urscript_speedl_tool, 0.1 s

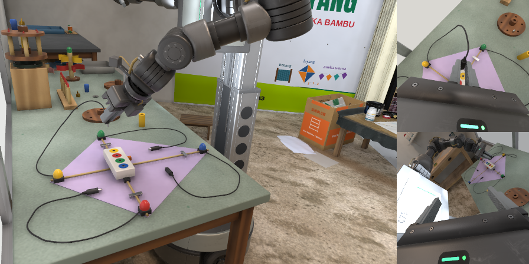R -233 2 1252, 43 41 -80, -87 41 -27, 110. L -218 299 741, -63 71 32, 56 13 81, 12. Camera 431, 3 40 92, 100 -8 0

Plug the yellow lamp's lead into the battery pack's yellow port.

speedl(in_tool([0.000, 0.000, 0.000, 0.00, 0.00, 0.00]), a=5) # right
rq_move(0) # right
speedl(in_tool([-0.065, 0.014, 0.010, 0.11, 0.63, -0.34]), a=5) # left
rq_move(255) # left
